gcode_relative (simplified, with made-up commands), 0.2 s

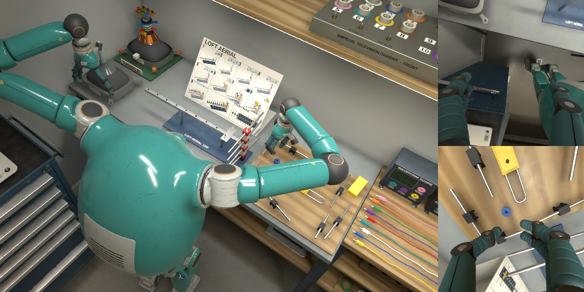R 464 -287 107, 0 1 -100, -87 50 1, 30, tips 0 -24 146, 12 23 147, -12 23 147. L 215 377 334, 0 0 -100, 0 -100 0, 126, tips 0 75 145, 12 -74 147, -12 -74 147. Base. Camera -432 -409 1186, 57 24 -78, 46 -89 6

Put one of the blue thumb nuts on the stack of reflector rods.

T1 G91 G1 X4.5 Y-10.5 Z-24.7 A-0.5 B0.0 C5.9 S30.2
